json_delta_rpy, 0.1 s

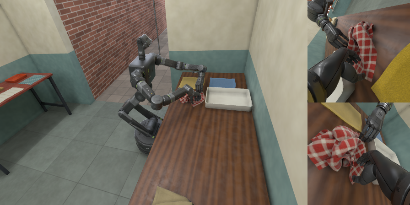R 524 -94 30, 9 -1 -100, 36 93 3, 44, tips 15 17 125, 21 76 126, 4 76 125, -13 77 122, -27 78 109. L 551 99 31, 17 -9 -98, 30 95 -3, 44, tips 15 -17 124, 21 -76 126, 4 -76 126, -13 -77 122, -28 -78 110. Base. Camera 687 -1395 986, -33 74 -58, 94 31 -13

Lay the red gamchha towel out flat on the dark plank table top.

{"right": {"position": {"x": -0.2, "y": 0.0, "z": -3.0}, "grip": 0.46}, "left": {"position": {"x": 0.1, "y": 0.5, "z": -4.0}}}
